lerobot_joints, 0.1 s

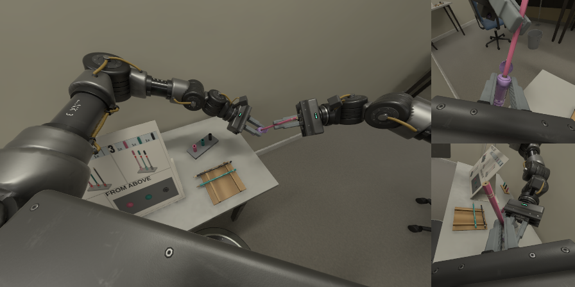R joints 85 45 -88 97 -29 48 -152, 512 -96 211, -25 93 -29, 75 37 56, 6. L joints 93 25 -112 97 -7 17 -122, 547 -52 137, 0 -89 -45, -92 18 -36, 23. Torso joints 610. Base. Head 14 52. Camera 123 19 550, 60 15 -78, 25 -97 0
{"right_j1.pos": 84.6, "right_j2.pos": 45.2, "right_j3.pos": -88.3, "right_j4.pos": 97.3, "right_j5.pos": -28.8, "right_j6.pos": 47.9, "right_j7.pos": -151.6, "right_grip.pos": 5, "left_j1.pos": 92.8, "left_j2.pos": 24.9, "left_j3.pos": -112.1, "left_j4.pos": 96.7, "left_j5.pos": -7.0, "left_j6.pos": 16.7, "left_j7.pos": -122.1, "left_grip.pos": 21, "t1.pos": 610.5, "forward.pos": 0.0, "left.pos": 0.0, "turn_left.pos": 0.0, "pan.pos": 14.3, "tilt.pos": 51.6}

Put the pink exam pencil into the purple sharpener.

{"right_j1.pos": 80.8, "right_j2.pos": 46.8, "right_j3.pos": -85.8, "right_j4.pos": 99.9, "right_j5.pos": -25.6, "right_j6.pos": 43.9, "right_j7.pos": -147.9, "right_grip.pos": 0, "left_j1.pos": 92.8, "left_j2.pos": 24.9, "left_j3.pos": -112.1, "left_j4.pos": 96.7, "left_j5.pos": -7.0, "left_j6.pos": 16.6, "left_j7.pos": -122.1, "left_grip.pos": 0, "t1.pos": 610.5, "forward.pos": 0.2, "left.pos": 0.0, "turn_left.pos": 0.0, "pan.pos": 14.2, "tilt.pos": 51.6}
